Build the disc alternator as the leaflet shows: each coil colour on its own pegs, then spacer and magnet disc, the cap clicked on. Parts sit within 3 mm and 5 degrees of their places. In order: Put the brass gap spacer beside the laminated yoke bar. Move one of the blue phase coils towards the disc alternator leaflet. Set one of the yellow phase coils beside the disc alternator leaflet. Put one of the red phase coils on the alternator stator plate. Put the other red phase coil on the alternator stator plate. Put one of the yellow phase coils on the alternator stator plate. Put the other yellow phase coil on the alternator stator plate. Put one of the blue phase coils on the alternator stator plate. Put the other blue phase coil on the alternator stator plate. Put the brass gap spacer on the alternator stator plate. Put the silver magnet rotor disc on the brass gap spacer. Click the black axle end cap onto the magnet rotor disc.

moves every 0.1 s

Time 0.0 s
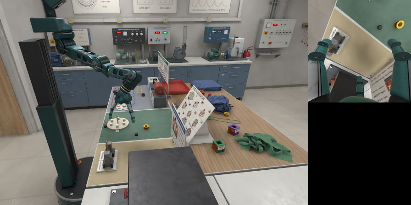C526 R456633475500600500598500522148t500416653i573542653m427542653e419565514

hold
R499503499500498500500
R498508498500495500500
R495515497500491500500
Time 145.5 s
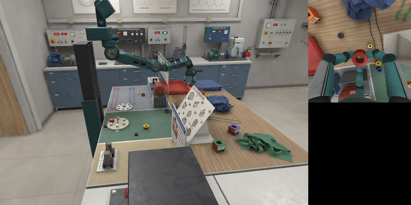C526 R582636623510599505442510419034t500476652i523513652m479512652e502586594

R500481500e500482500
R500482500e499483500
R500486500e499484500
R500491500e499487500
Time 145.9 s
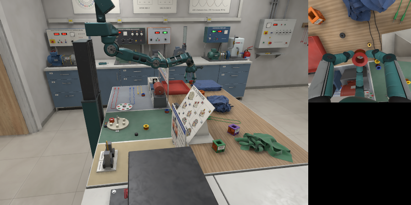C526 R583629623510599505442510419034t500476652i523513652m479512652e502579594

Re499493500
hold
Ri474486486m526484485
Ri474486486m526484485
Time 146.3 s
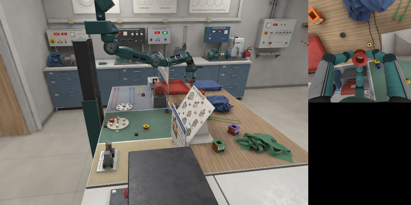C526 R583629623510599505442510419034t500476652i523513652m479512652e502578594

Ri474486486m526484485
R497500498i474486486m526484485
R489503494500502500500i474486486m526484485
R479507488500504500500i474487486m526483485
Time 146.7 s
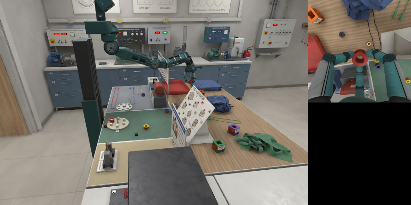C526 R580629621510599505441510420034t500476652i523513652m479512652e500582593

R468510481500507500500i474487486m526483485
R460512476500508500500i474487486m526483485
R455513474500509501500i474487486m526483485
R453514473500509501500i474487486m526483485
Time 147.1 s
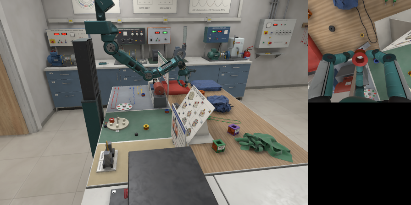C526 R563634611511599504432511427034t500476652i523513652m479512652e487604589

R453515472499509501500i474487486m526483485
R453516472499509502500i474487486m526483485
R453516472499509502500i474487486m526483485
R453515472500510501500i474487486m526483485
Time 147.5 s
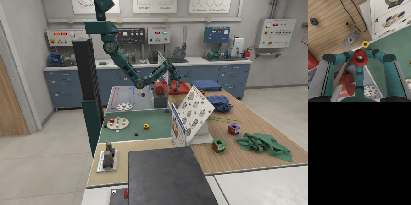C526 R544641599511599502423510437034t500476652i523513652m479512652e471619584

R453515472500510501500i474487486m526483485
R452516472500509501500i474487485m526483484
R453516472499509501500i474487485m526483484
R453515472499509502500i474487485m526483484
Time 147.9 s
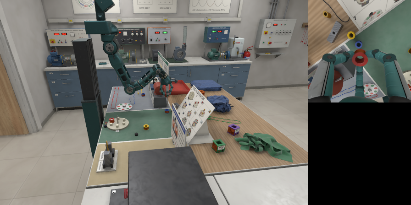C526 R524647588511599501415510448034t500476652i523513652m479512652e452629580

R453515472500509501500i474487486m526483485
R453516472500509501500i474487486m526483485
R453516473499510501500i474487485m526483484
R453515473499510501500i474487485m526483484
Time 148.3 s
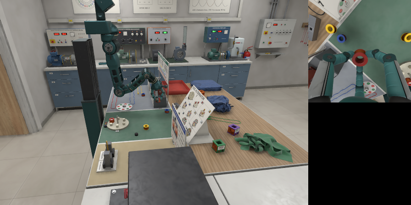C526 R505654576510599499409509460034t500476652i523513652m479512652e431634579

R453515473499509501500i474487485m526483484
R453515472500509500500i474487486m526483485
R454515472499509500500i474487486m526483485
R453515472499509501500i474487485m526483484
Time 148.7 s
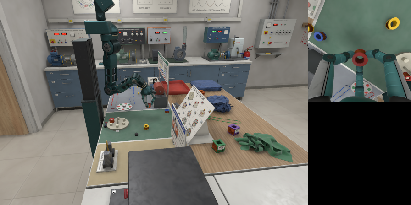C526 R485660564510599498404509472034t500476652i523513652m479512652e411633585

R453515473499509501500i474487485m526483484
R453516473500509501500i474487485m526483484
R453516472499509500500i474487485m526483484
R453516472499509500500i474487486m526483484
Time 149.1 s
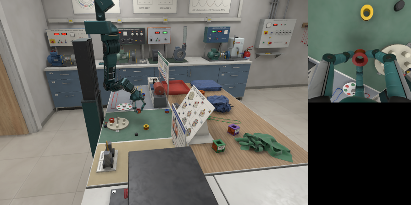C526 R466666553510599496402510485034t500476652i522513652m479512652e405630601

R453515473499510501500i474487486m526483484
R454515473500509501500i474487486m526483484
R457514474500508501500i474487486m526483484
R462513476499507501500i474487486m526483484
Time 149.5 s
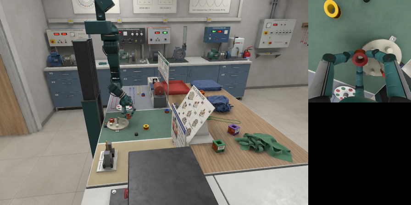C526 R448672542510599495401510498034t500476652i523513652m479512652e419629609

R470510482499506501500i474487486m526483484
R480506488500504501500i474487486m526483484
R490503494i474487486m526483484
Ri474487486m526483484
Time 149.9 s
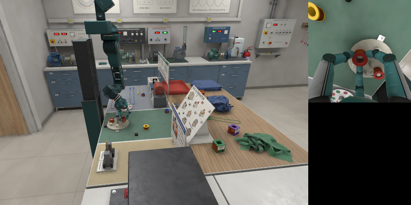C526 R441674537510599494401510502034t500476652i523513652m479512652e425630606

Ri474487486m526482484
Rt499520491i474487486m525482484
R500501500t499520491i474487486m525482484
R500506500t499520491i474487486m525482484
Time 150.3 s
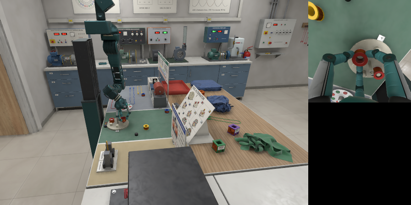C526 R441675537509599494400509502034t500476652i522513652m479512652e425630606

R501510500t499520491i474487486m525482484
R501511500t499520491i474487486m525482484
R500511500t499520491i474487486m525482484
R500512500t499520491i474487486m525482484
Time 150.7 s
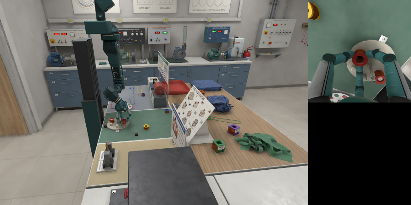C526 R441680537509599494400509502034t500476652i522513652m479512652e425630606

R500512500t499520491i474487486m525482484
R500510500t499520491i474487486m525482484
R500507499t499520491i474487486m525482484
Rt499520491i474487486m525482484
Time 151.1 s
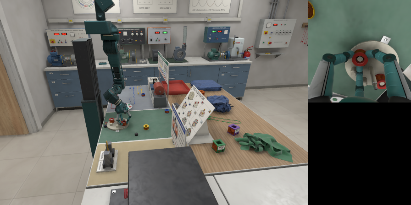C526 R441684537509599494400509502034t500476652i522513652m479512652e425630607

Rt499520491i474487486m525482484
Rt499520491i474487486m525482484
Rt499520491i474487486m525482484
Rt499520491i474487486m525482484
Rt499517492i478489488m522484487
Rt500507497i490495496m510493496
R501499500t500499500i500500501m500500501
Rt500499500i501500500m499500500
R500498500t500498500i501501500m499501500
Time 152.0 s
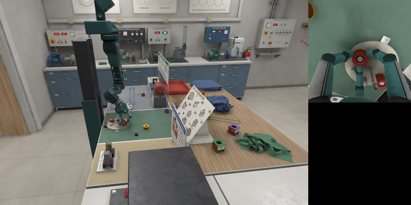C526 R441683537509599494400509502038t500474652i524514653m477513653e425630607

R501492500t500498500i501501499m499501499
R502484499t500496500i503502499m496502499
R513482496500499501500t500490500i509505500m490506499
R528485493501499502500m490506499
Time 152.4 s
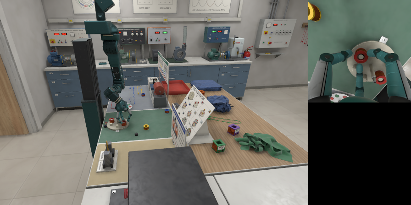C526 R443678537508599494400509502047t500468652i528516652m473516652e424630606

R542490491502499503500i505503501m494504500
R549495488502499502500t500497500
R552497488502499502500
R553495488502499502500
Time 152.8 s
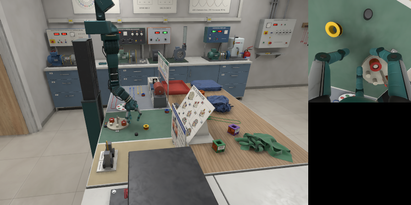C526 R461675533504600497400504501061t500462652i533519653m466520652e416633594

R551495489502499502500
R547497489501499502500
R536501491501499501500
R526504494
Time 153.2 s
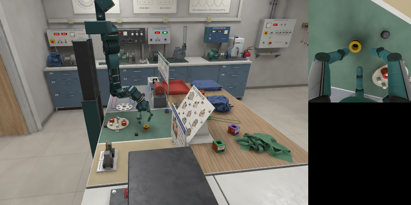C526 R481674529500600499400500499061t500462652i533519653m466519652e423634579

R513505497501500500500
R505502499
hold
hold
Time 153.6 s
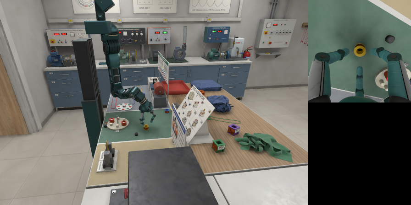C526 R484675528500600500400500499061t500462652i533519653m466519652e425634576

R499511500t500501500i498499500m501499500
R499521500t500504500i495497500m504498500
R499525500
R499521500t500504500i495497500m504498500
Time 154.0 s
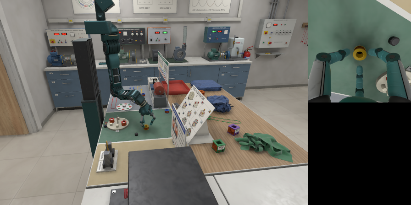C526 R484682528500600500400500499054t500465652i529517653m469518652e424634577

R499515500t500504500i495497500m504498500
R500509500t500504500i495497500m504498500
Rt500504500i495497500m504498500
R500501500t500504500i495497499m504498500
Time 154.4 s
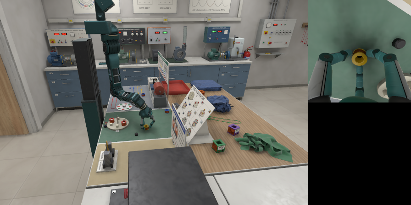C526 R484686528500600500400500499043t500469652i524514653m473515652e424634578

Rt500504500i495497499m504498500
Rt500504501i495497500m504498501
Rt500499500i501500500m504498500
Rt500507497i491495496m509495496
Rt500515493i481489489m518490490
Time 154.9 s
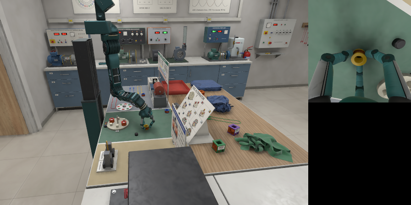C526 R484686528500600500400500499037t500472652i521512653m477513653e424634578

R500499500t500516494i480489490m518490491
R500496500
R498489500500501500500t500514495
R493483500500503500500i482489491
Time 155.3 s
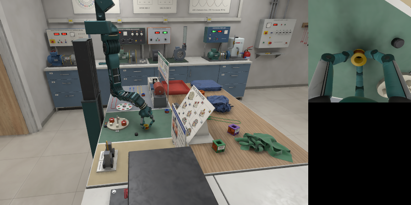C526 R484685528500600500400500499034t500473652i520512652m477513652e424634578

R480482499500508500500
R466484499500514500500t500515494i481489490m519489491
R456487499500518501500t500517493i479487488m521488489
R452488499500519501500t500519491i476486486m523486487
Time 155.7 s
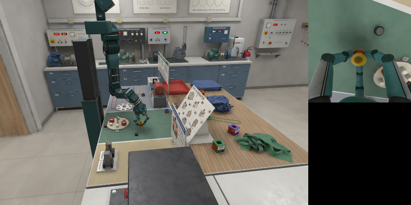C526 R471678527500600500401500517034t500473652i520512652m478513652e419634585

R451488499500520501500t500520491i475485485m525486486
R450487499500520501500
R451487500500520501500
R451487501500520500500
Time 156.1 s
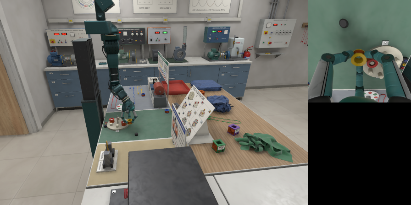C526 R451672527500600500410500544034t500474652i520511652m478513652e418633596

R452488503500520500500
R452489504500520501500
R455493505500520501500
R457498508500520501500
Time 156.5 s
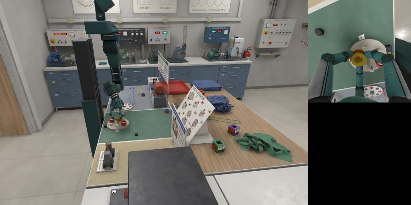C526 R432668528501600500427501568034t500474652i520511652m478513652e425631603

R462505510500519501500
R468511512501517501500
R477515513501514502500
R486515511500510502500
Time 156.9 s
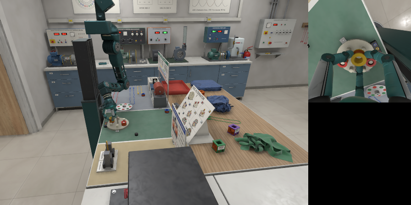C526 R418672533501600500445501584034t500474652i520511652m478513652e434629606

R494510507
R498504502
hold
hold
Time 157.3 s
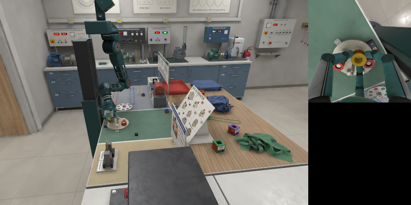C526 R417674534500600500449500586034t500474652i520511652m478513652e436628608

R499502499
R498503499
R498505499
R499506499
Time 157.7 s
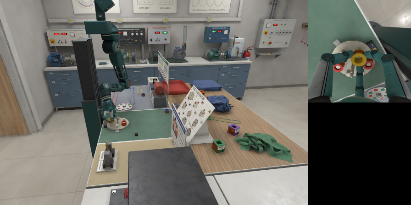C526 R416676534500600500449500586034t500474652i520511652m478513652e436628608

R499508500
R500509500
R500511501
R500512500
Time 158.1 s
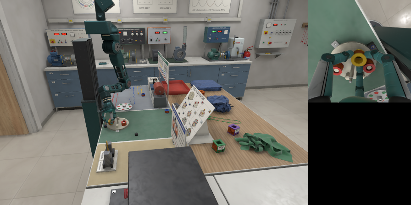C526 R416679534500600500449500586034t500474652i520511652m478513652e436628608

R500511500
R500508499
hold
R500501499
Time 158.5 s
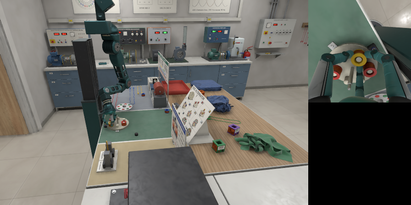C526 R416683534500600500449500586034t500474652i520511652m477513652e436628608

Ri476485485m525485486
Ri476485485
Rt500515494i481488490m519488490
Rt500505498i493496497m507496497
R500499499t500499500i501500500m499500500
R500498499t500499500
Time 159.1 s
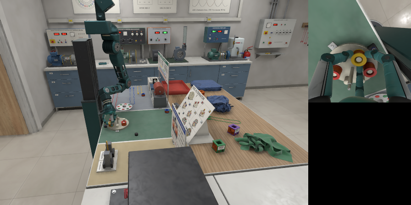C526 R416683534500600500449500586036t500473652i521512652m476514652e436628608

R500496500t500498500i501501500m499501500
R501488500t500498500i501501500m499501500
R502479501500499500500t500494500i506504500m496502500
R507469503501494500500t500491500i511506500m492505500
